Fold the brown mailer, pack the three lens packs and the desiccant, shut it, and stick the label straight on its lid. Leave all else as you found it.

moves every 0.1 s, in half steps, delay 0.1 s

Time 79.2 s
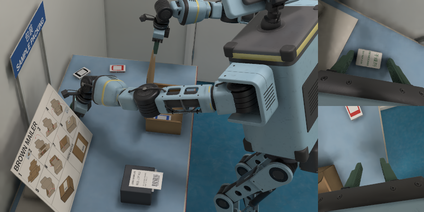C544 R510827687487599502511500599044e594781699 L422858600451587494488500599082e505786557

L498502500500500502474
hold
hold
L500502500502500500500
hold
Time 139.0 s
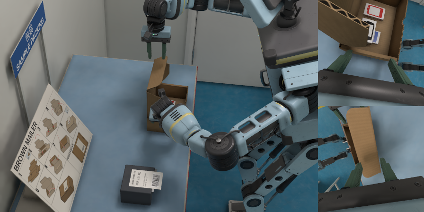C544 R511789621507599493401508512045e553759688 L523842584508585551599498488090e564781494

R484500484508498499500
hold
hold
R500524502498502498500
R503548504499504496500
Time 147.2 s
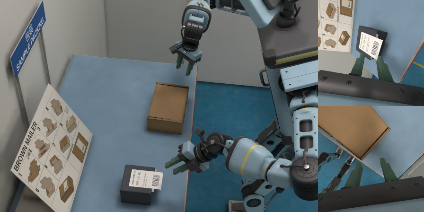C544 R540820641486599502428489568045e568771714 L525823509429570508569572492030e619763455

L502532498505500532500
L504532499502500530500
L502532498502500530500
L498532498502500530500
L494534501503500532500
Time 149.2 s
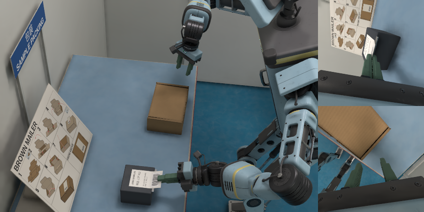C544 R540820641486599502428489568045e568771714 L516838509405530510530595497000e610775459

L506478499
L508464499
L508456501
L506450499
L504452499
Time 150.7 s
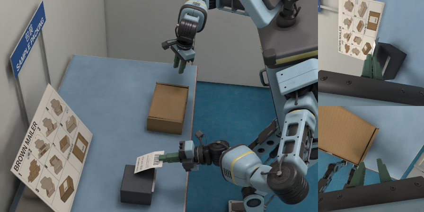C544 R534821644488599503453492588030e569772715 L516825524405530511530595497000e608774459

R468504517494550499500 L490500584
R466504517494550499500 L492500586500500502500
R466504517494550499500 L494500586
R466504517494550499500 L496500585500502502500e438534549
R470504514496546499500 L502502583e443532553
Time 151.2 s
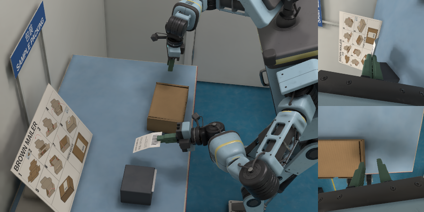C544 R525822649491600502499498600030e569773715 L515825547405529512529596497000e590784470

R483502509498528500500 L510502581500502502500e449536556
L518502582e454538559
L524502581e459538563
L528500581500502502500e463538564
L528502581e465540568
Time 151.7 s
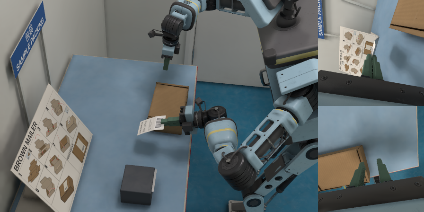C544 R522822650491600502516500599030e569773715 L519825569405527513527596497000e577794485

L530504581e470540573
L530500581500502502500e475536576
L530502581e479534578
L530504581500502502500e481534581
L530502581e486532583
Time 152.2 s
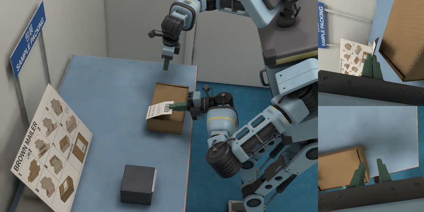C544 R522822650492600502516500599030e569774715 L527826591405526514526597496000e569804505

L532502580e490530584
L532502580500500502500e494524584
L530502581500502502500
L527502573
L516502542
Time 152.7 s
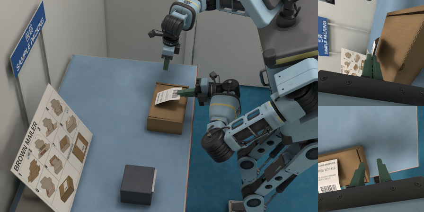C544 R522822650491600502516500599030e569774715 L536826613404524515524597496000e567811528

hold
L500500498
hold
R497502494 L500502500
R491506469 L500516500500500502500
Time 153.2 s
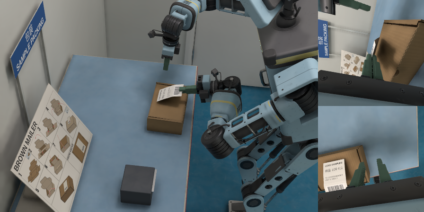C544 R522822650491600502516500599030e569774715 L537826616404524516524597496000e568813534

R484512444 L500530500501498504500
R480514432 L498534498
R480512430e465502442 L498534500500500502500
R480512432 L500534500501500504500e507506503
R480514434 L502530500
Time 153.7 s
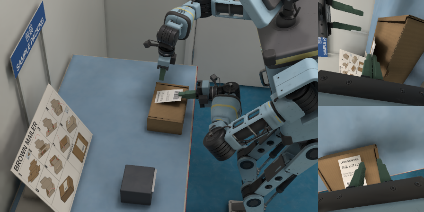C544 R518825635492600502516500599030e561775703 L537834616404522515522598497000e570816534

R483526438 L500516500500500502500
R486542443
R490550457
R494552473
R498542488
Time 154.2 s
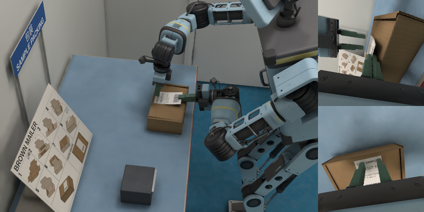C544 R514835620492600502516499599030e556779688 L537837616403521515520598497000e571816534

R499528496
R500514500
hold
hold
hold
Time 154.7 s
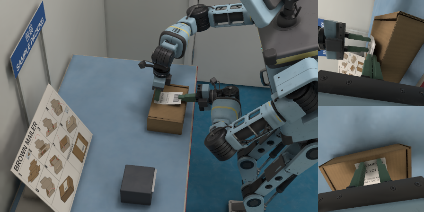C544 R514839619492600501516500599029e556782686 L537837616403521515520598497000e571816534

L500496502500500500514
L502494502
L510494501498500498500
L522496499497500496500
L540498494499500494500
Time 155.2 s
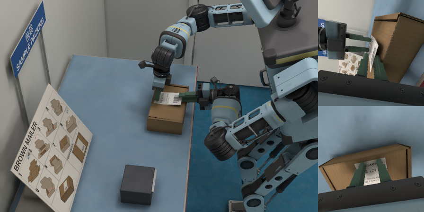C544 R514839619492600501516500599029e556782686 L538836616403521514521598496014e571816534

L549502493499500492500e522522497
L548512493498500488500e536534495
L539524492498500484500e545540489
L523540495497500480500e544536486
L508554497497502478500
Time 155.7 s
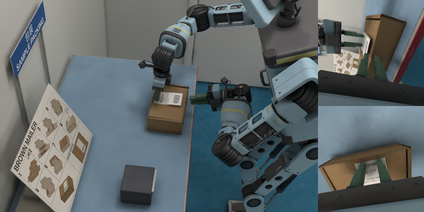C544 R514839619492600501516500599029e556782686 L550840614406532514532595495014e579823533

L492544499497502482500
R502514500 L482524501
R518514497 L486508502501500496500
R538516495
R550516495
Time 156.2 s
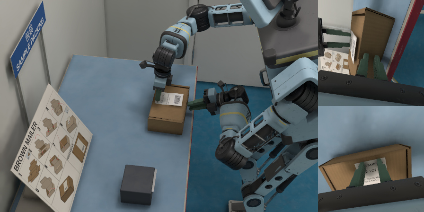C544 R515839619491600501516501599029e556782686 L548847615411542514542591494014e582826531

R556518494e506510511
R558518494e505508509
R560520493
R559520491
R560520493
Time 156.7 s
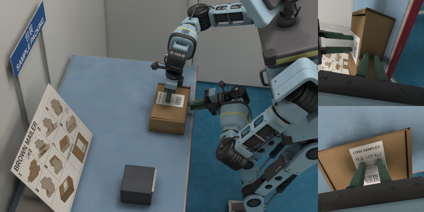C544 R526839617489599501517501599029e558784690 L549847614411542515542591494013e582826531

R558520494
R560522493
R542520496
R526520498
hold
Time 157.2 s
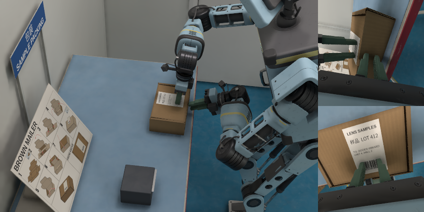C544 R536839615489599501517501599029e559786690 L549847614411542515542591494014e582826531

hold
R513482504501498494520 L510470499498500498500
R512448512 L528438496497500494500
R501430538e501458536 L540424494499500492500
R503446564e515462561 L542432494499500494500e515510518
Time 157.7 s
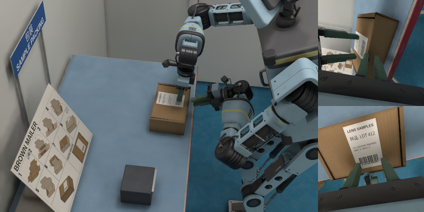C544 R537832617491600501516500599049e559784692 L553839614412545514544589493014e582826532

R503456580 L526458498e520514513
R504462586
R504464586 L500500500500500500500
R504464586
R504462586
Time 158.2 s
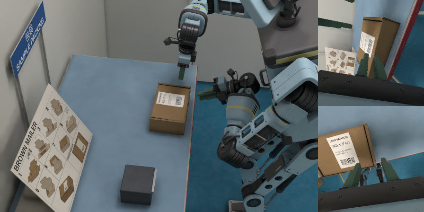C544 R539821639491600501516500599049e566776710 L558831613413547514546588492014e584827534

R503466580
R503480550
hold
hold
R498500498
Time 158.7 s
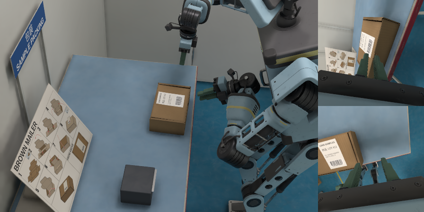C544 R540815653491600501515500599049e575771723 L558831613413547514546588492014e584827534

hold
hold
hold
L500500502
hold
hold
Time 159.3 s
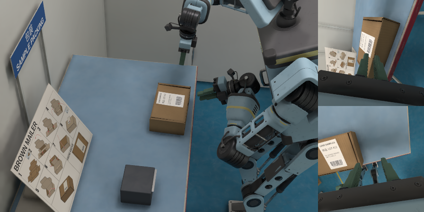C544 R539815653491600502516500599049e575771722 L558831613413547514546588492014e584827535

hold
L500478500500500500536e507508509
L502456500e515512518
L502448500e519512521
L500452500e518510524
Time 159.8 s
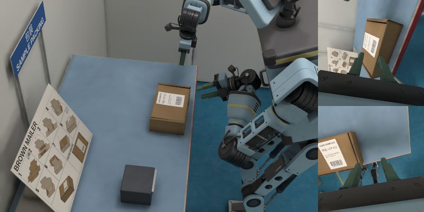C544 R539815653492600502516500599049e575772722 L558825613413547514546588492042e586829536

L500472500e510506517
hold
R500500500
L500500500
hold
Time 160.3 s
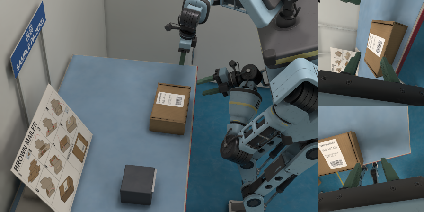C544 R539815653492600502516500599049e575771722 L558820613413547514546588492050e588830540

hold
hold
hold
hold
hold
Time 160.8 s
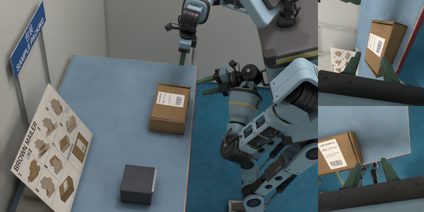C544 R539815653492600502516500599049e575771722 L558820613413547514546588492050e588830540

done
